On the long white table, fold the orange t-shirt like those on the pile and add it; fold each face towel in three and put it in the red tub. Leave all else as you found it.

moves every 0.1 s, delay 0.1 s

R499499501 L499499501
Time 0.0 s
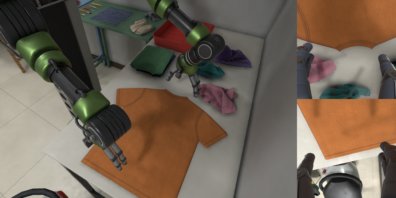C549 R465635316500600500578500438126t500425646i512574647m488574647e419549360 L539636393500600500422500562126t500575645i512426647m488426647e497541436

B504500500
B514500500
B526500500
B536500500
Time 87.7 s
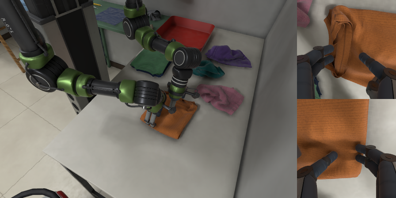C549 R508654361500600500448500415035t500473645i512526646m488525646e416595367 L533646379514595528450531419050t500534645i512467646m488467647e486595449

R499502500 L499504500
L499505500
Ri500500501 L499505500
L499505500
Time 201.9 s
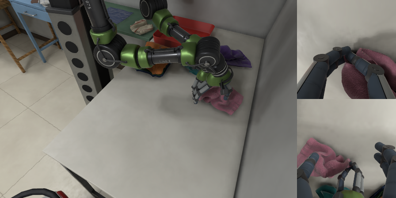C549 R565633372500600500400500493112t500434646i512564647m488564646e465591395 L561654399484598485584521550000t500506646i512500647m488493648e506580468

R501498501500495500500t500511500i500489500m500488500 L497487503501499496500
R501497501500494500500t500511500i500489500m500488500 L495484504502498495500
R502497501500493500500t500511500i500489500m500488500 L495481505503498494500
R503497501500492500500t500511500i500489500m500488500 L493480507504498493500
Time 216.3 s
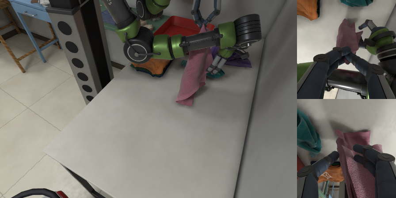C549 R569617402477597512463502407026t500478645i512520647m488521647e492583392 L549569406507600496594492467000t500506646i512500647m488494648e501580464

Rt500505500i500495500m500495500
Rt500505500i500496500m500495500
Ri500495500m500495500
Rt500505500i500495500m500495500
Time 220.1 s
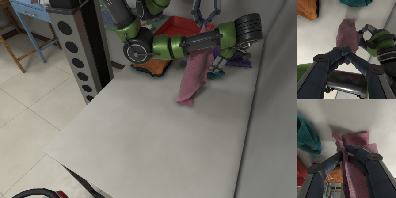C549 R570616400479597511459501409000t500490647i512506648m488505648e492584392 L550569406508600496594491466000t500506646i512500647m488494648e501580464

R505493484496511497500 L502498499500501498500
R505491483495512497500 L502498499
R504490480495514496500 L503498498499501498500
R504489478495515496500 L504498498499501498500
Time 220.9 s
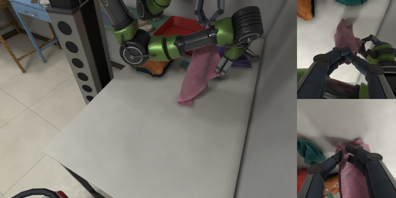C549 R574610387489599506434498425000t500491647i512506648m488505648e489585389 L552568404511599495593487464000t500506646i512500647m488494648e502579464

R497484474495520494500 L507498496499502497500
R495483472495521494500 L507498496
R494482470495521494500 L508498495499502498500
R493480468496522494500 L509499494499502498500
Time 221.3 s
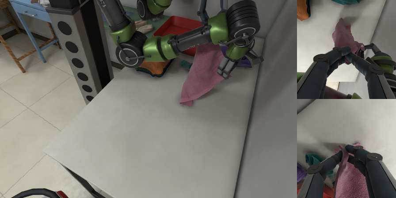C549 R574605378496600503419499441000t500491646i512506648m488505648e486586389 L555568402514599493592485463000t500506646i512500647m488494648e502579464

R492480468496522494500 L510499494499502498500
R491479468497522493500 L511499494499502497500
R490479469497521493500 L511499494
R490478470498520493500 L510499493499501498500
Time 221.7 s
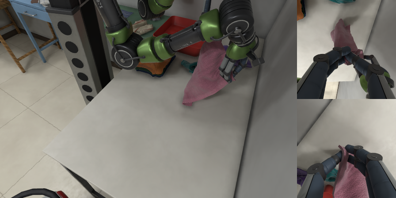C549 R572599368504600499407503463000t500491646i512506648m488505648e483587387 L558568400516598492590483461000t500506646i512500647m488494648e503578463

R489478472498519494500 L510499493499501498500
R488478474498518494500 L511498493498501498500
R488478477498516494500 L511498493498501498500
R487478479499515495500 L511498493499501498500
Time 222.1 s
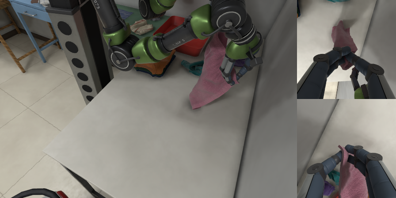C549 R569592358511599496402510484000t500491646i512506648m488505648e480587386 L562568397518598491589480460000t500506646i512500647m488494648e505577462

R487478482499513495500 L511499494499501498500
R486478483499513496500 L512499494499501498500
R486477485498512496500 L512499494499501498500
R485477486498512496500 L512498494499501498500
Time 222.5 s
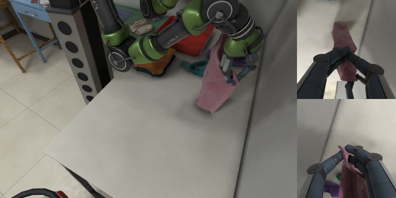C549 R565585351516598493401516500000t500491646i512505648m488505648e479588385 L566568395520598490589478459000t500506646i512500647m488494648e506576461

R485477488498511496500 L512498494
R484478490499510496500 L511499494499501498500
R484479491499508497500 L511499494
R485480493499507498500 L510499494
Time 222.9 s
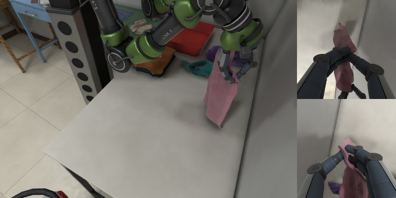C549 R560578346519598489403520512000t500491646i512505648m488505648e479588384 L570567392521597489588476458000t500506646i512500647m488494648e508575460

R486481494498506498500 L509498495499500499500
R487483496498506498500 L509498496
R488485497 L508499497499500499500
R489487499499504499500 L507499497
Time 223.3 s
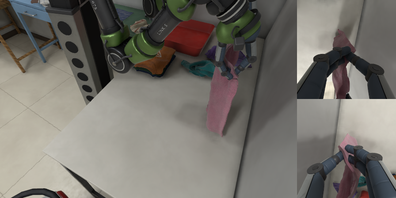C549 R556572343521597486405523519000t500491646i512505648m488505648e479587383 L574567390522597488587475458000t500506646i512500647m488494648e510574459

R491488499 L505499497
R492490500499503500500 L504499498500500499500
R494493500
hold
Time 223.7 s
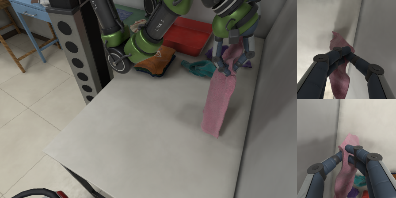C549 R553568342521596484406524522000t500491646i512505648m488505648e480587382 L576567389523597488587474458000t500506646i512500647m488494648e511573458

hold
hold
hold
hold
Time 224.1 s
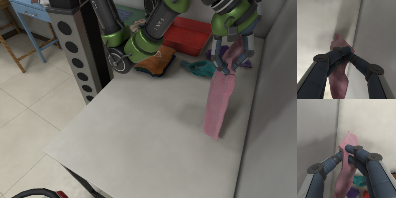C549 R552568342520596484406524523000t500491646i512505648m488505648e480587382 L577567388523597488587474458000t500506646i512500647m488494648e511573458

hold
R499498502
hold
hold
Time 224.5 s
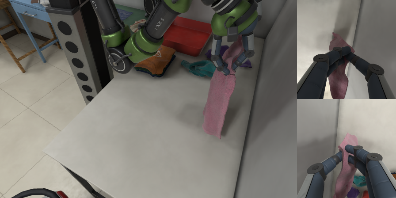C549 R552568342520597484406524523000t500491646i512505648m488505648e480587382 L576567388523597488587474458000t500506646i512500647m488494648e511573458

R499499502
hold
hold
hold
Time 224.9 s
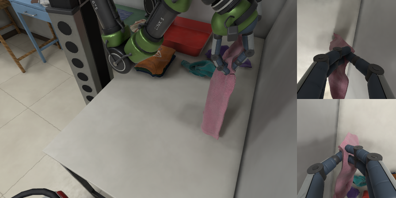C549 R552567342520596484406524523000t500491646i512505648m488505648e480587382 L576567388523597488587474458000t500506646i512500647m488494648e511573458

hold
hold
hold
hold
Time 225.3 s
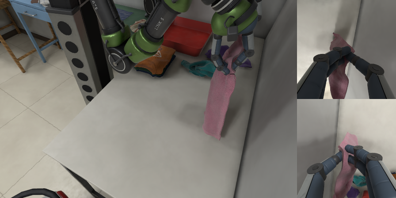C549 R552567342520596484406524523000t500491646i512505648m488505648e480587382 L576567388523597488587474458000t500506646i512500647m488494648e511573458

hold
hold
hold
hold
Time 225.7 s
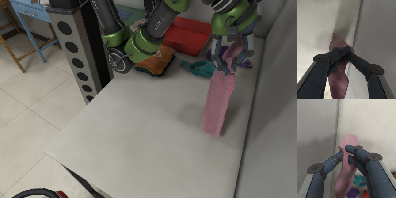C549 R552567342520596484406524523000t500491646i512505648m488505648e480587382 L576567388523597488587474458000t500506646i512500647m488494648e511573458

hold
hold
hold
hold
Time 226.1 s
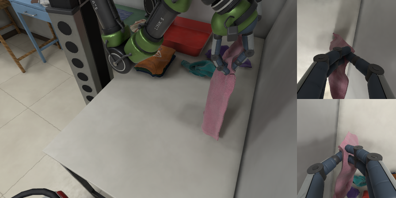C549 R552567342520596484406524523000t500491646i512505648m488505648e480587382 L576567388523597488587474458000t500506646i512500647m488494648e511573458

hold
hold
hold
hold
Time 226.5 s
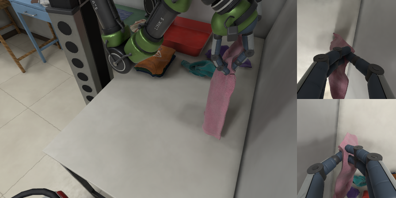C549 R552567342520596484406524523000t500491646i512505648m488505648e480587382 L576567388523597488587474458000t500506646i512500647m488494648e511573458

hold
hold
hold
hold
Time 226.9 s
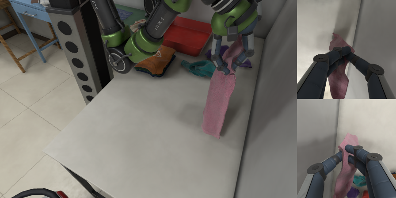C549 R552567342520596484406524523000t500491646i512505648m488505648e480587382 L576567388523597488587474458000t500506646i512500647m488494648e511573458

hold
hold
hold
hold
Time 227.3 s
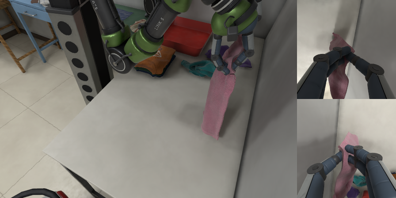C549 R552567342520596484406524523000t500491646i512505648m488505648e480587382 L576567388523597488587474458000t500506646i512500647m488494648e511573458

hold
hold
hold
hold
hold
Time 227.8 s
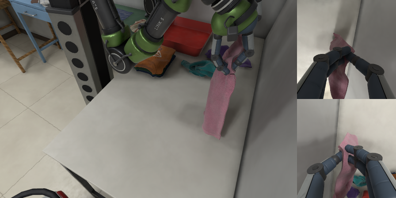C549 R552567342520596484406524523000t500491646i512505648m488505648e480587382 L576567388523597488587474458000t500506646i512500647m488494648e511573458

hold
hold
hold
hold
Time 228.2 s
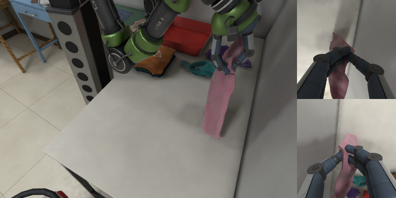C549 R552567342520596484406524523000t500491646i512505648m488505648e480587382 L576567388523597488587474458000t500506646i512500647m488494648e511573458

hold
R499499500 L500499503
R499499499 L501499504
R498499497 L502499506
R498498496 L503499507
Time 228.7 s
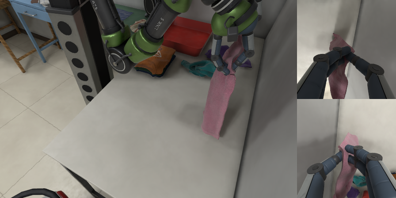C549 R552567342520597484406524523000t500491646i512505648m488505648e480587382 L577567389523597488587474458000t500506646i512500647m488494648e511573458

R497498496 L503499507500500501500
R498498496 L503499506
R498499498
hold
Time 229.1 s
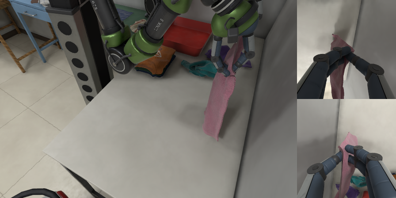C549 R552567340521596484406524523000t500491646i512505648m488505648e480587381 L578567390523597488587475458000t500506646i512500647m488494648e512573459

hold
hold
hold
hold
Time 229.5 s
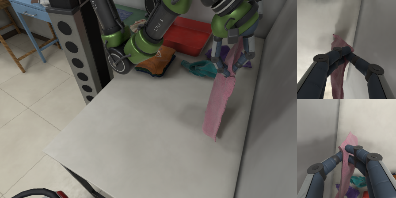C549 R552567340520596484406524523000t500491646i512505648m488505648e480587381 L578567391522597488587475458000t500506646i512500647m488494648e512573459

hold
hold
hold
hold
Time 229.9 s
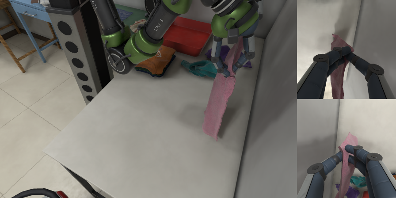C549 R552567340520596484406524523000t500491646i512505648m488505648e480587381 L578567391522597488587475458000t500506646i512500647m488494648e512573459

hold
hold
hold
hold
hold
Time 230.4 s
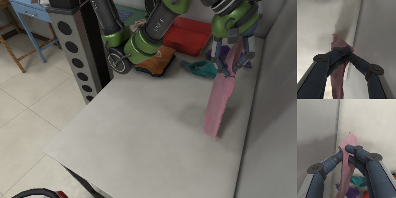C549 R552567340520596484406524523000t500491646i512505648m488505648e480587381 L578567391522597488587475458000t500506646i512500647m488494648e512573459

hold
hold
R501499502500499499500 L501499503 B499500499
R504499503 L503499505500499500500 B498501496
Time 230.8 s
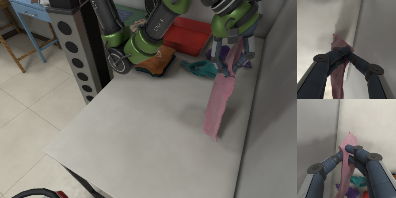C549 R552567340520596484406524523000t500491646i512505648m488505648e480587381 L578567391522597488587475458000t500506646i512500647m488494648e512573459

R509499504500498499500 L506499507500498500500 B497502492
R514498506500497500500 L509499509500497500500 B495503489
R519498508500497500500 L513499512499497500500 B493503486
R523499510500496500500 L516499514499496499500 B492504483
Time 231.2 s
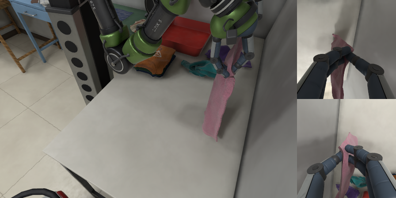C549 R551567339521596484406524523000t500491646i512505648m488505648e479586381 L578567390522597488587475458000t500506646i512500647m488494648e512573459

R526499511500496500500 L518499516500495499500 B492504480
R529499512500495500500 L521499517500495500500 B491505479
R532499513500494500500 L523499517500495500500 B490505478
R534499514500494499500 L524499518500494500500 B489505477
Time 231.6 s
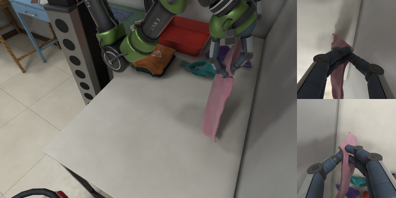C549 R550567339520597484406524524000t500491646i512505648m488505648e476585382 L577567390523597488587474458000t500506646i512500647m488494648e511573459

R534498514500494499500 L523499519500494500500 B489505476
R533499514500494499500 L523499519500494500500 B490505476
R532499513500494499500 L522499519500494500500 B490505477
R531499512500495500500 L523500518500495499500 B491505479
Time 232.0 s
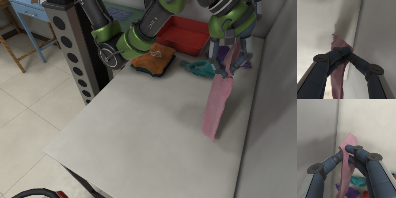C549 R550567339521596484406524524000t500491646i512505648m488505648e473582382 L577567390522597488587475458000t500506646i512500647m488494648e511572459

R529499511500495500500 L521500516500495499500 B491505481
R525498510500496500500 L518499515500496499500 B493504483
R522499509500496499500 L515499513500496500500 B494503486
R517499507500497499500 L512499510500497500500 B495502489
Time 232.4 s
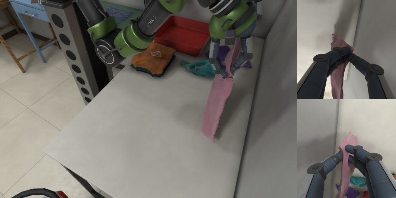C549 R550567339520597484406524524000t500491646i512505648m488505648e471580384 L577567390523597488587474458000t500506646i512500647m488494648e511572460

R512499505 L509499507 B496502492
R507499504
hold
R501499502
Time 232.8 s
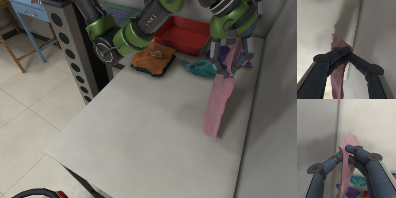C549 R551567339521596484406525524000t500491646i512505648m488505648e471579384 L578567390523597488587474458000t500506646i512500647m488494648e511571460

L500500502
hold
hold
hold
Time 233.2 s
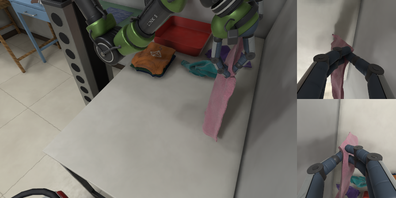C549 R552567339521596484406525524000t500491646i512505648m488505648e471579384 L578567390523597488587474458000t500506646i512500647m488494648e511571460

hold
hold
hold
hold
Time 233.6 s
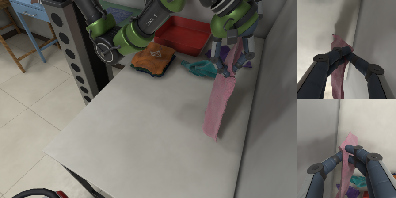C549 R552567339521596484406525524000t500491646i512505648m488505648e471579384 L578567390523597488587474458000t500506646i512500647m488494648e511571460

hold
hold
hold
hold
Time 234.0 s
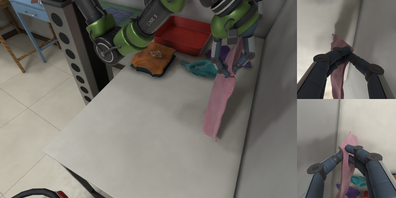C549 R552567339521596484406525524000t500491646i512505648m488505648e471579384 L578567390523597488587474458000t500506646i512500647m488494648e511571460

hold
hold
R505499499501501500500 L505499498
R511499496502501499500 L511499495
R517499493502502499500 L516499492
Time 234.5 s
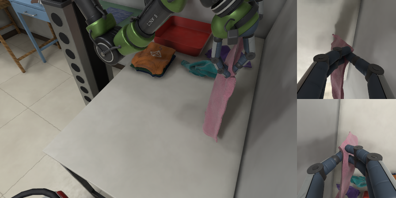C549 R552567339521596484406525524000t500491646i512505648m488505648e471579384 L579567390523597488587474458000t500506646i512500647m488494648e511571460

R519499491503502498500 L518499491
R519499491503503498500 L518499491
R516499493 L516499492
R511500496501502498500 L511501495499499499500
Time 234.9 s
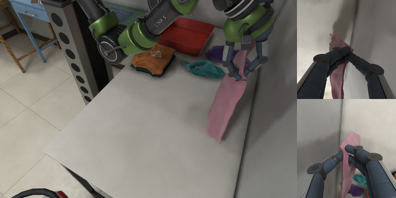C549 R559567336522597487407525527000t500491646i512505648m488505648e474576382 L585567387523597488587475458000t500506646i512500647m488494648e515568458

R505503499 L505504498
R497512503499501496500 L498513502498499497500
R490521506498500495500 L490521506497500495500
R483526510497500493500 L483526510496500493500
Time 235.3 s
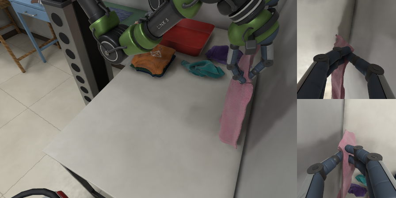C549 R560570335524596487408527529000t500491646i512505648m488505648e475576382 L587570385524596487587473459000t500506646i512500647m488494648e515568457

R478525512496500493500 L478525513496500493500
R474523515497500494500 L474522515497500494500
R472521516497500495500 L473521516498500495500
R472521516 L472522516
